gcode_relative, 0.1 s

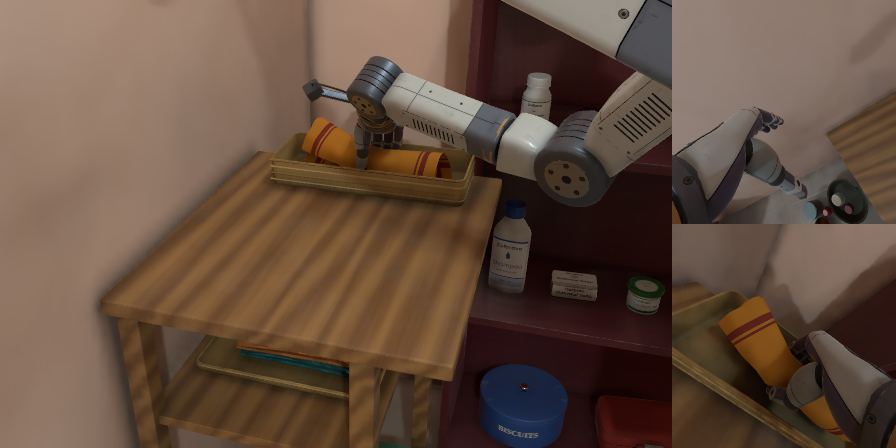R 573 -597 28, 10 -8 -99, 11 -99 9, 31, tips 20 19 124, 20 67 125, 4 63 125, -13 63 123, -28 67 109. L 619 -104 502, 0 0 -100, -100 0 0, 96, tips 15 12 123, 21 -106 124, 4 -106 125, -13 -107 122, -28 -104 102. Camera 270 531 538, 27 -84 -47, -95 -30 -1

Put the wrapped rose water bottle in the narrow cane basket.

T1 G91 G1 X-0.5 Y-0.9 Z-1.3 A0.0 B0.0 C0.0 S15.5
